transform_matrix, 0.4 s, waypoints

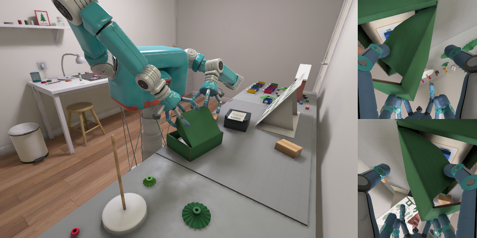R 431 -107 165, 31 57 -76, -82 57 9, 100, tips 0 -56 123, 56 0 123, 0 57 123, -57 0 123. L 429 15 169, 31 -56 -77, 82 57 -9, 99, tips 0 56 123, 57 0 123, 0 -56 123, -57 0 123. Base. Camera 901 -561 464, -67 60 -43, 66 75 2
right matrix: -0.485 -0.818 0.309 0.431 -0.593 0.568 0.571 -0.107 -0.643 0.094 -0.760 0.165; gripper: 0.100; thumb: 0.000 -0.056 0.123; index: 0.056 0.000 0.123; middle: 0.000 0.057 0.123; ring: -0.057 0.000 0.123
left matrix: -0.487 0.817 0.309 0.429 0.598 0.570 -0.564 0.015 -0.636 -0.090 -0.766 0.169; gripper: 0.099; thumb: 0.000 0.056 0.123; index: 0.057 0.000 0.123; middle: 0.000 -0.056 0.123; ring: -0.057 0.000 0.123
base: 0.000 0.000 0.000

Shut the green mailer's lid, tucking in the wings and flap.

right matrix: -0.339 -0.840 0.424 0.410 -0.648 0.535 0.542 -0.104 -0.682 -0.091 -0.725 0.139; index: 0.055 0.000 0.123; ring: -0.056 0.000 0.123
left matrix: -0.338 0.841 0.423 0.409 0.652 0.533 -0.540 0.012 -0.679 0.093 -0.728 0.144; gripper: 0.100; thumb: 0.000 0.057 0.123; index: 0.054 0.000 0.123
